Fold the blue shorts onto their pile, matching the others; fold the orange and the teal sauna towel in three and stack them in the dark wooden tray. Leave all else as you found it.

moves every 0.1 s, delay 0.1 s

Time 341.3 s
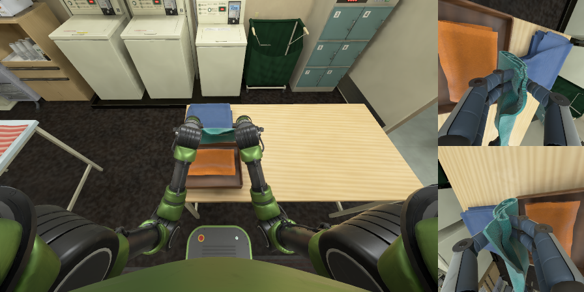C558 R531656366502593537489537408004t500478644i512501645m488499645e553656258 L478656367501593537493463592006t500522644i512498645m488499646e455657259 E500557

B495523500
B496515500
B498507500
hold
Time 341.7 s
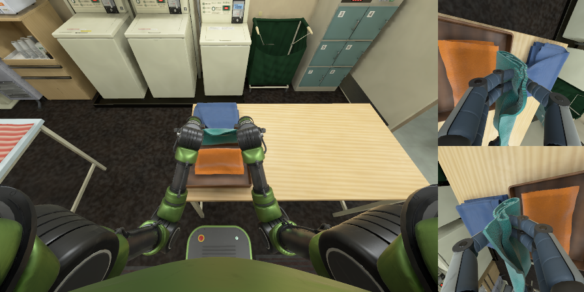C558 R532655364501593537489537408004t500478644i512501645m488499645e553657256 L479656366500593538493462592006t500522644i512498645m488499646e454657258 E500557

hold
hold
hold
hold
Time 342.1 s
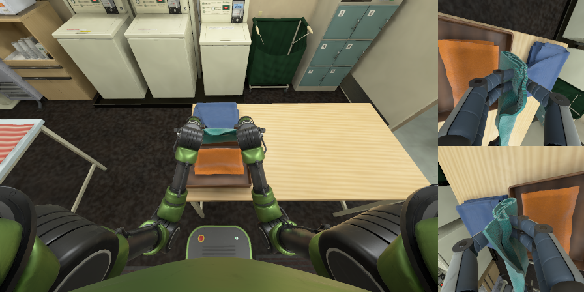C558 R532656364501593537489537408004t500478644i512501645m488499645e552657255 L479656366500593538493462592006t500522644i512498645m488499646e453657257 E500557

hold
hold
hold
L500500499
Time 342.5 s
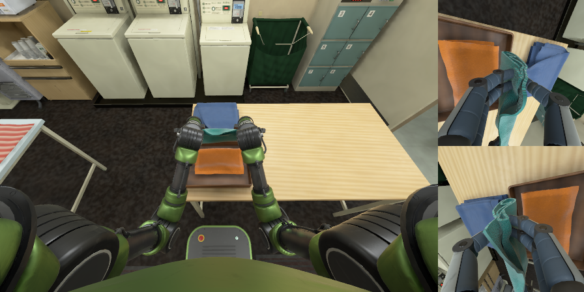C558 R532656364501593537489537408004t500478644i512501645m488499645e552657255 L479656366500593538493462592006t500522644i512498645m488499646e453657258 E500557

hold
hold
hold
hold
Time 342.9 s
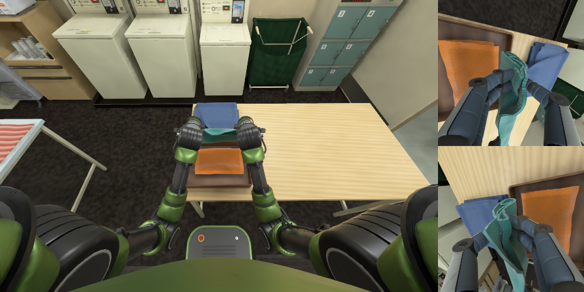C558 R532656364501593537489537408004t500478644i512501645m488499645e552657255 L479656366500593538493462592006t500522644i512498645m488499646e453657258 E500557

hold
hold
hold
hold
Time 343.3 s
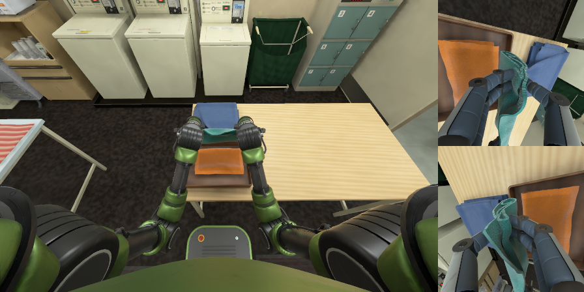C558 R532656364501593537489537408004t500478644i512501645m488499645e552657255 L479656366500593538493462592006t500522644i512498645m488499646e453657258 E500557

hold
hold
hold
hold
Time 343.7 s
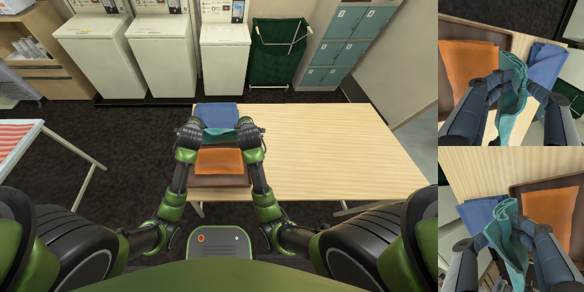C558 R532656364501593537489537408004t500478644i512501645m488499645e552657255 L479656366500593538493462592006t500522644i512498645m488499646e453657258 E500557

hold
hold
R500503498 L500503498
R500506498 L500505498
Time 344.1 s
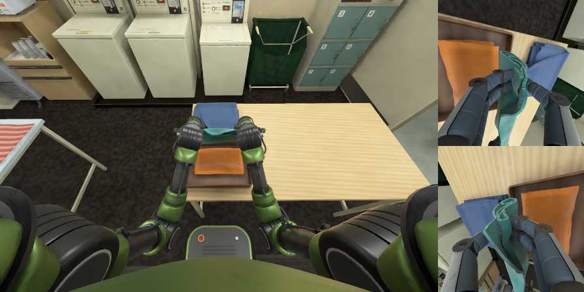C558 R532656364501593537489537408004t500478644i512501645m488499645e552657255 L479656366500593538493462592006t500522644i512498645m488499646e453657258 E500557

R500510498501500500500 L500509497501500500500
R500513497 L501513497
R501517497502500500500 L501517496501501499500
R500520497 L501519497502501499500
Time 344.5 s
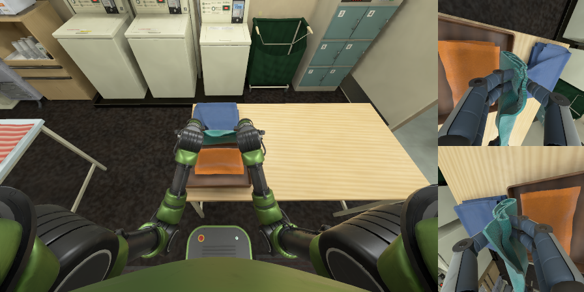C558 R532659364501593538489538408004t500478644i512501645m488499645e553657253 L479659365500592538493462592006t500522644i512498645m488499646e452657256 E500557

R500522497 L500521497
R500522497 L500522497
R500521496 L500520496500500500500
R500519493500500500500 L500519493
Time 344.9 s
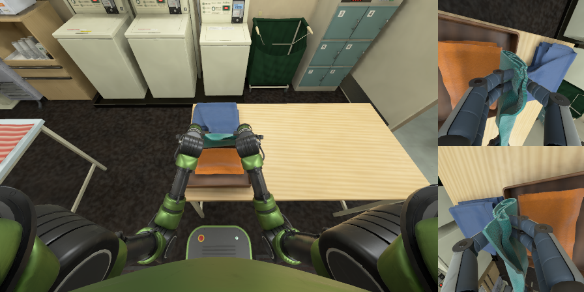C558 R532666364501592539489539408004t500478644i512501645m488499645e555658249 L479666365501592539493461592006t500522644i512498645m488499646e451658251 E500557

R500516488 L500516488499500500500
R500514483499500500500 L500514483499500500500
R499514481 L500514481
R499514482499500500500 L500514481499500500500
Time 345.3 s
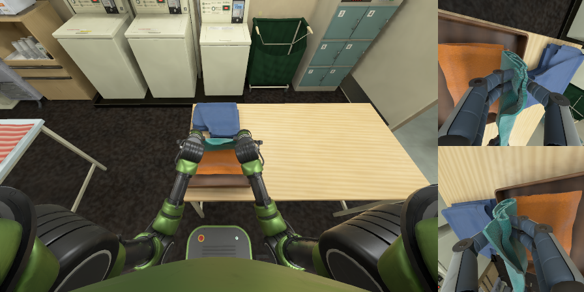C558 R532672360501593538489538408004t500478644i512501645m488499645e556658244 L479672361501593538493462592006t500522644i512498645m488499646e449658247 E500557

R499515483499500500500 L499515482
R499515483498500500500 L499515483499500500500
R500515483 L500516484498500500500
R500515483498500500500 L500516484498500500500
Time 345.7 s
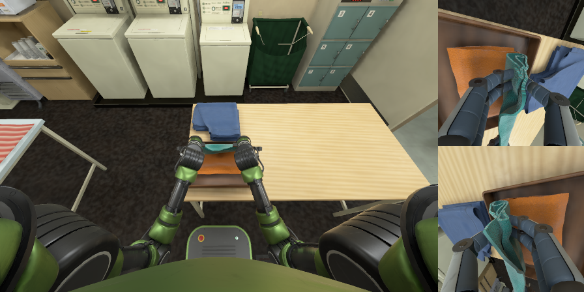C558 R532677354501593536490536407004t500478644i512501645m488499645e558658238 L478677355501593537493464593006t500522644i512498645m488499646e446658241 E500557

R500516484498500500500 L500516484498500500500
R499517485498500500500 L500516484498500500500
R499517485498500500500 L500517485498500500500
R499517485498500500500 L500517485498500500500
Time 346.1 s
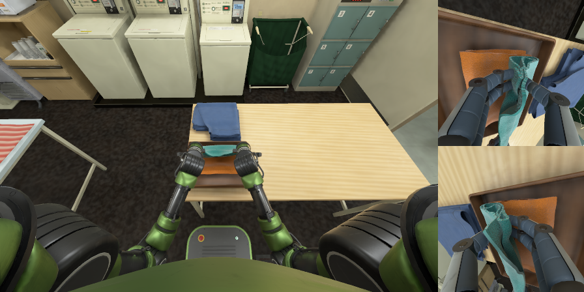C558 R531683349501594534490534406004t500478644i512501645m488499645e560658234 L478682350501594534493466594006t500522644i512498645m488499646e444658236 E500557

R500517484498500500500 L500517485498500500500
R500516485498500500500 L500516484498500500500
R500515486498500500500 L500514486498500500500
R499513487498500500500 L500513487498500500500
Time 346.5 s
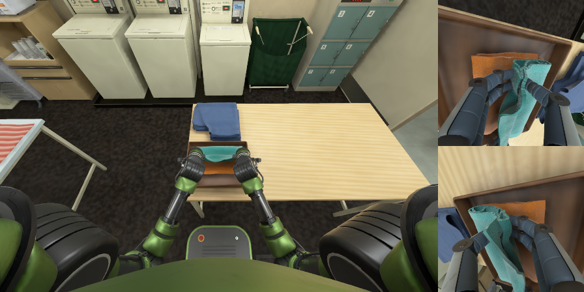C558 R531688344501595531490531406004t500478644i512501645m488499645e562657229 L478688345501595531493469595006t500522644i512498645m488499646e442657232 E500557

R499510490 L500510490
R499507492499500500500 L500508492499500500500
R500505495
Lt500480492
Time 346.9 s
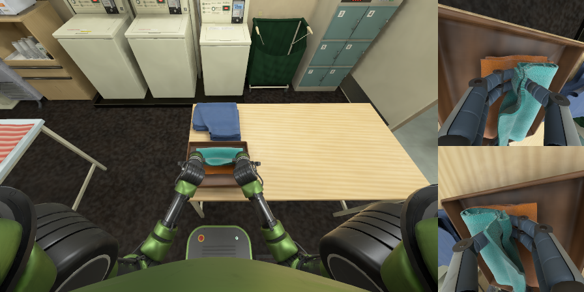C558 R531691341501596530490530405004t500479644i512501645m488499645e564657227 L478691342501595530493471595006t500522644i512498645m488499646e441657230 E500557

R500501498
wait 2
R499500499499500500500t500518493i500491495m500489494 L500501498499500500500t500483494i500511495m500511494
Rt500505498i500508500m500507500 Lt500495498i500493500m500493499
R500500498498500500500t500491501i500526502m500528502 L500500498498500500500t500509501i500478501m500475501
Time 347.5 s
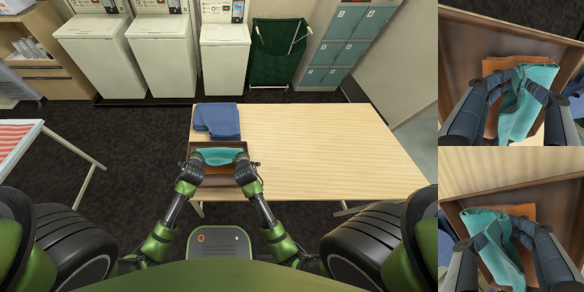C558 R531692341501596529490529405005t500478644i512501645m488500646e564657227 L478692342501596529493471596007t500522644i512498645m488498646e440657230 E500557

R500500497497500500500t500485501i500531502m500533501 L501500497497500500500t500514501i500472501m500469501
R500500495496500500500t500483502i500528501m500530500 L501500496496500500500t500517502i500474500m500471500
R499500494495500500500t500490501i500516500m500516499 L501500494495500500500t500510501i500482500m500484500
R500500493493500500500t500497500i500506499 L500499493493500501500t500503501i500491500m500494500
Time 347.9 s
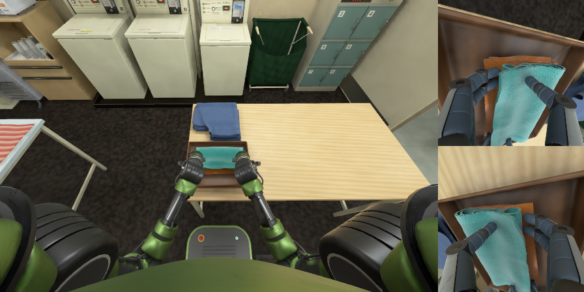C558 R531692340501597525490525404050t500465646i512532647m488532647e563657228 L478692341501597525493475597049t500535645i512470646m488468647e441657231 E500557

R500500493492500500500 L500499493492500501500i500497500
R500499492492500500500 L500499492492500500500t500499500
R499499492492500500500 L500499491492500500500
R499499490491500500500 L500499490491500500500
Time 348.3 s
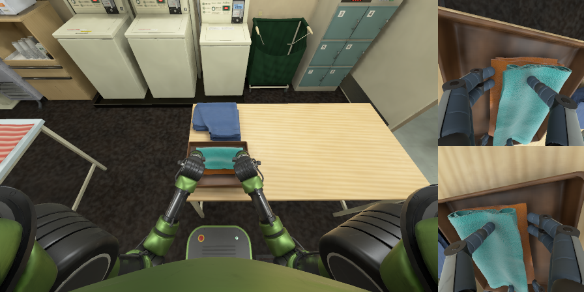C558 R531691337501599516490516402054t500464646i512535646m488535646e562657230 L478691339501599516493484598054t500536646i512465646m488465647e442658233 E500557

R499499490491500500500 L500499490491500500500
R500499490492500500500 L500499490492500500500
R500499490493500500500 L500499490493500500500
R500499490494500500500 L500499490494500500500
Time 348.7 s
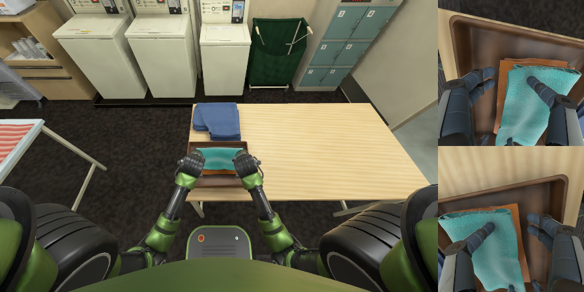C558 R531691334500600506490506401054t500464645i512535646m488535646e561658233 L478690335500600506493494600054t500536646i512465646m488465647e444658235 E500557

R499499490495500500500 L500499490495500500500
R499499491496500500500 L500500492496500500500
R499499493496500500500 L500500493496500501500
R500499494 L500499494
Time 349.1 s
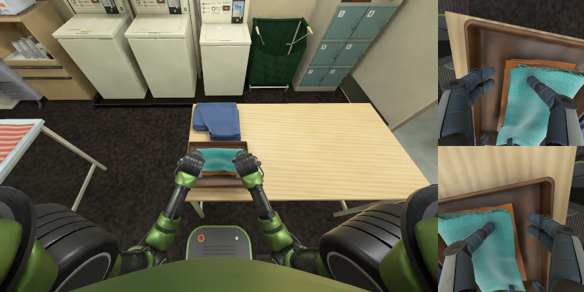C558 R531690331500600500490500401054t500464645i512535646m488535646e560658234 L478690333500600500493500600054t500536646i512465646m488465647e444658236 E500557

L500499495
hold
hold
R499501498
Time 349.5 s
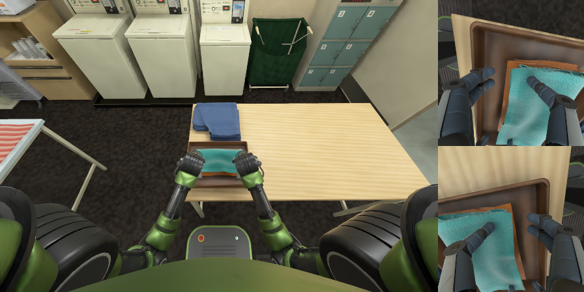C558 R531690330500600498490498401054t500464645i512535646m488535646e560658234 L477690331500600498493502600054t500536646i512465646m488465647e444658237 E500557

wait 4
R500497498 L500497498
R500494498 L500494498
R501489499 L500489499
R501486499 L499486499
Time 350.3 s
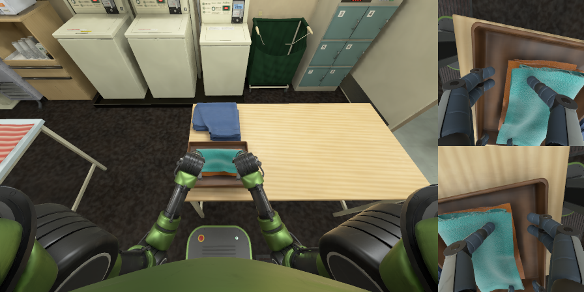C558 R531689330500600498490498401054t500464645i512535646m488535646e560658234 L477689331500600498493502600054t500536646i512465646m488465647e444658237 E500557

R503483499 L497484499
R505483499 L495484499
R508484499 L492484500
R511485500 L489485500
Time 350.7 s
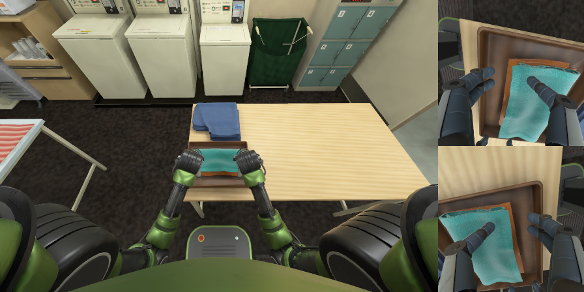C558 R532683330500600498490498401054t500464645i512535646m488535646e559658235 L476683331500600498493502600054t500536646i512465646m488465647e445658238 E500557

R516486500 L485486501
R519487501 L481487502
R523489501 L478488502
R525490502 L475490503
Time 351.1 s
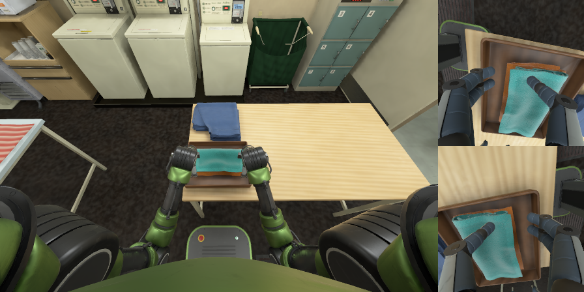C558 R537678330500600498490498401054t500464645i512535646m488535646e559658236 L472678332500600498493502600054t500536646i512465646m488465647e446658239 E500557

R525493502 L475493503
R524495502 L476495503
R520497501 L480497502
R515499501 L485498501
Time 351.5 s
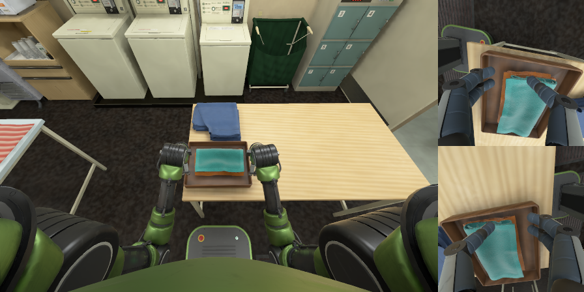C558 R545675331500600498490498401054t500464645i512535646m488535646e558658236 L463675334500600498493502600054t500536646i512465646m488465647e446658240 E500557

R509500500 L491500500
hold
hold
hold
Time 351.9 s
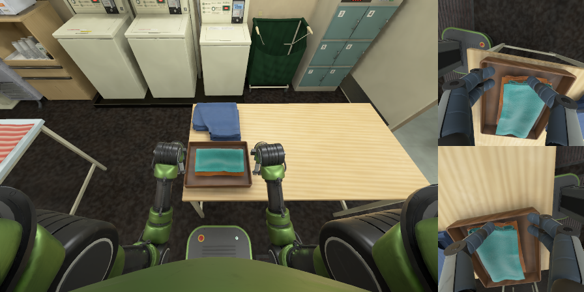C558 R549674332500600498490498401054t500464645i512535646m488535646e558658236 L459674335500600498493502600054t500536646i512465646m488465647e447658240 E500557

R501499498501501500500t500496500i500505500m500504500 L499499498501500500500t500504500i500496500m500496500
R502497498502501500500t500487500i500513500m500513500 L498497498502500500500t500513500i500487500m500488500
R504494498503501500500t500479500i500521500m500521500 L495494498503499499500t500520500i500479500m500480500
R506492498504501500500t500481500i500519500m500519500 L494492498504498499500t500519500i500480500m500481500
R508490498505502500500 L492490497505498500500i500487500
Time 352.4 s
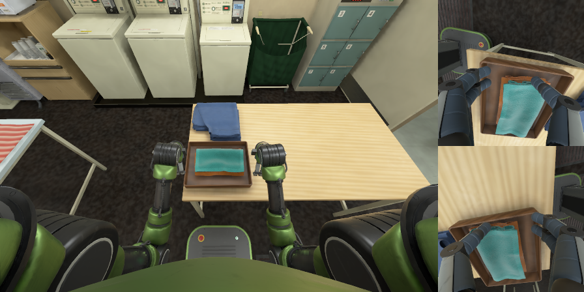C558 R550673332500600500489500401076t500453646i512546647m488546647e558658236 L458673334500600500493500600075t500547646i512455647m488455647e446658239 E500557

R509489498506502500500 L491489497506498500500
R510487498506503500500 L490488497506498500500
R510487498506503500500 L489487497506498500500
R510487498507502500500 L489487498506498500500
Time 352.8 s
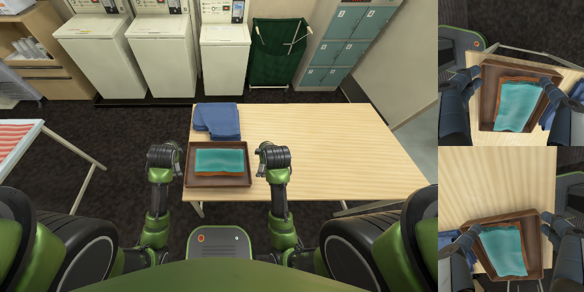C558 R553669332500600506486506401099t500441646i512557646m488558647e558658233 L455669334501600507490494599099t500559646i512442647m488443647e446658236 E500557

R510487498507502500500 L490487498507497500500
R509487498507502500500 L490487498507497499500
R509487498506503500500 L490488497507497499500
R509487498506503500500 L489487497506498500500
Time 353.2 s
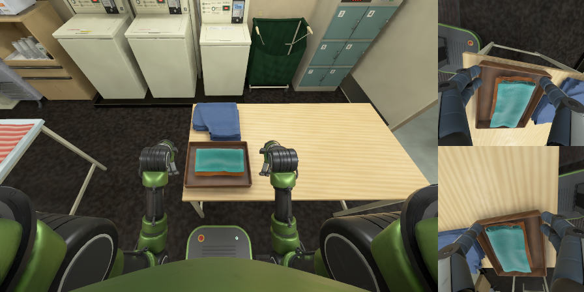C558 R557664332500599514484514402099t500441646i512558646m488558647e558658230 L451664334501599514487486598099t500559646i512442647m488443647e446658233 E500557

R510488498506502500500 L489488497506498500500
R509489498506502500500 L490489498506498500500
R508490498505502500500 L492491498505498500500
R506492499504502500500 L494492498504498500500
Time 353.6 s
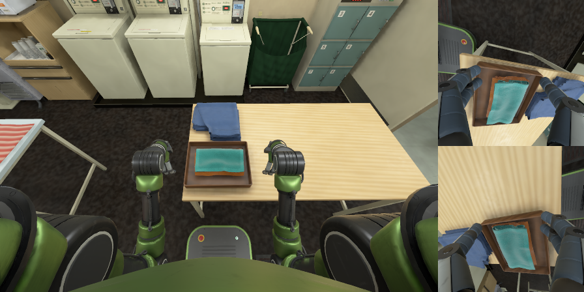C558 R560659331501598522481521404100t500441646i512558646m488558647e558657228 L448659334501598522484479596099t500559646i512442647m488443647e446657231 E500557

R504495499503501500500 L496495498503499500500
L497497499
hold
R501500498
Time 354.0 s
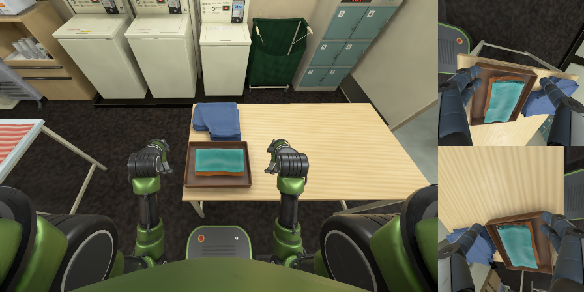C558 R562657332501597525479525405100t500441646i512558646m488558647e557657227 L446657334501597526483475595099t500559646i512442647m488443647e447657229 E500557

L500501498
hold
R500501499
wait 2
R500502499
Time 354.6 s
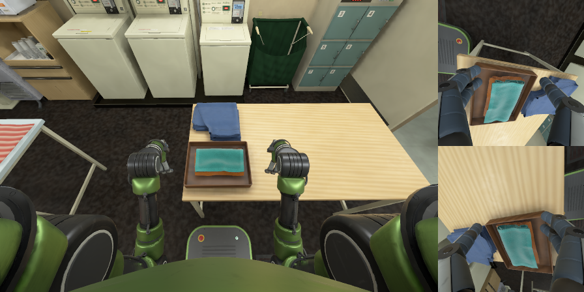C558 R562657332501597526479525405100t500441646i512558646m488558647e557657227 L446657334501597526483475595099t500559646i512442647m488443647e447657229 E500557

hold
hold
hold
R498502501500501502500 L502502501500499498500
R496503503499503504500 L504503504499498496500
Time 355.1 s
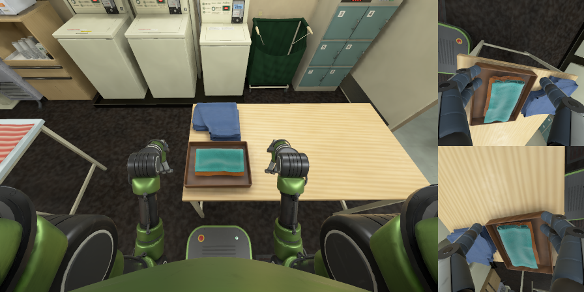C558 R562657332501597526479525406100t500441646i512558646m488558647e557657227 L446657334501597526483475595099t500559646i512442647m488443647e447657229 E500557

R494505507497504506500 L506505507497496494500
R493507510496506508500 L508507510496494492500
R491509512495507511500 L510510512494493490500
R489510514495508512500 L512511514494492488500
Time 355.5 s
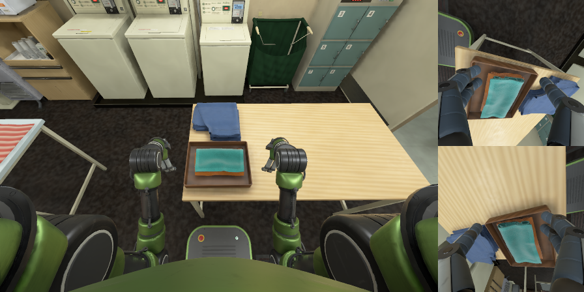C558 R560659335495597522472520406100t500441646i512558646m488558647e557658231 L448658337507597522476480595099t500559646i512442647m488443647e447658233 E500557

R488511514494509513500 L513512514494492487500
R487511514494509514500 L513512514494491486500
R487512513494509514500 L513512514494491486500
R487512512494509514500 L514512513493491486500
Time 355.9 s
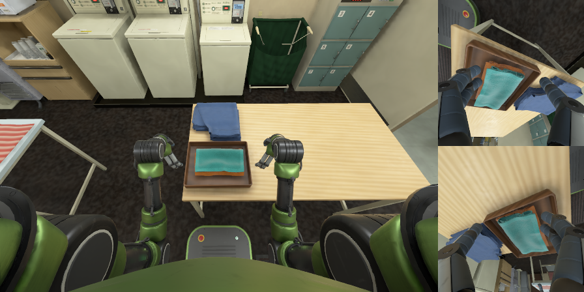C558 R555662340481597517460508409100t500441646i512558646m488558647e557658239 L453662342521597516464492593099t500559646i512442647m488443647e447658241 E500557

R487513512494509514500 L514513512493492487500
R487513511494509514500 L514513511493492487500
R487513510494509513500 L514514510493491487500
R487513509493509513500 L514514510493491487500
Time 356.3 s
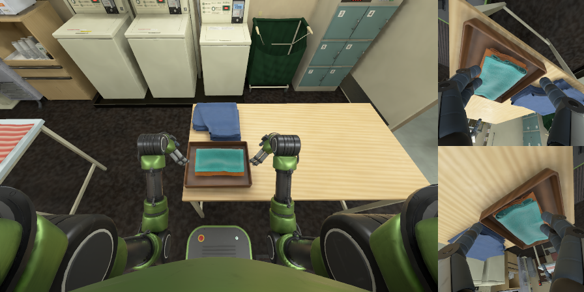C558 R550667344466593513450493414100t500441646i512558646m488558647e558658245 L458667346535593510455507589099t500559646i512442647m488443647e447658247 E500557

R487514508492509513500 L514514509492492487500
R487514508491509513500 L514515509492492488500
R487515508491508512500 L515515509491492488500
R486515508491508512500 L515516508491492488500
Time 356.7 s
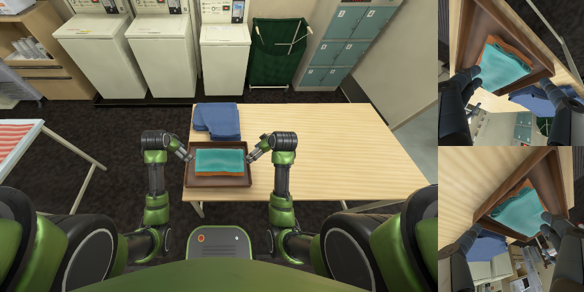C558 R545671348453588508443477421100t500441646i512558646m488558647e558658249 L464672350548588505448523582099t500559646i512442647m488443647e447658252 E500557

R486516506490508512500 L515516507490493488500
R486515505490508512500 L515516506490493489500
R488514505492507511500 L514515505491493490500
R489513504493507510500 L513513504493494491500
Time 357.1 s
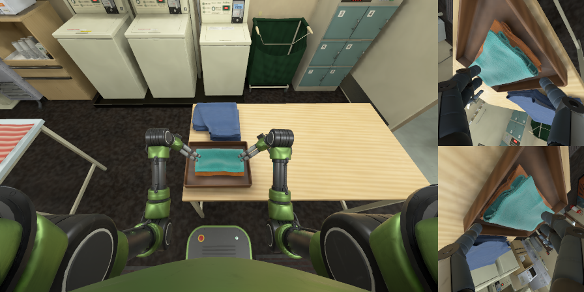C558 R540676350441580504440459431100t500441646i512558646m488558647e558657253 L470677353559580499445541573099t500559646i512442647m488443647e447657256 E500557

R492510502494505508500 L510510503495495492500
R494508501496504506500 L507508501496496494500
L504505500
R498502499499501501500
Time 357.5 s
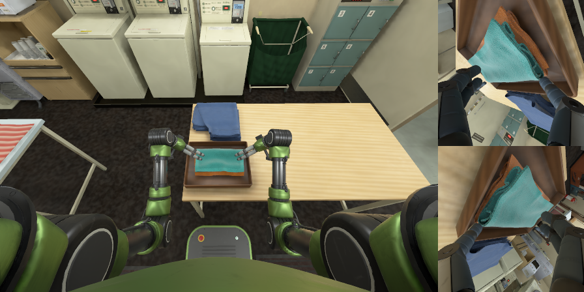C558 R537680352434575502441449437100t500441646i512558646m488558647e558657255 L473680354566575498445551567099t500559646i512442647m488443647e447657258 E500557

hold
hold
hold
R500502498 L500502499
R499504498 L501504499
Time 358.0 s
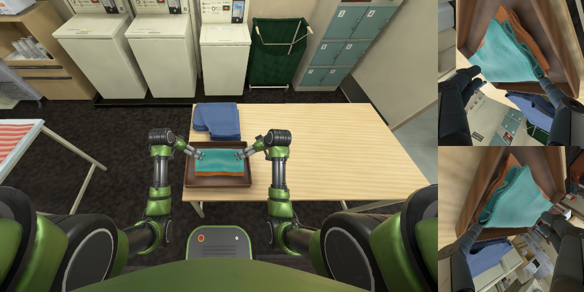C558 R537680352433574502441449438100t500441646i512558646m488558647e558657255 L474681354567575498445551566099t500559646i512442647m488443647e447657258 E500557

R498506497 L501506498
R497507497 L502508498
R495509496 L503510498
R494510496 L505511498
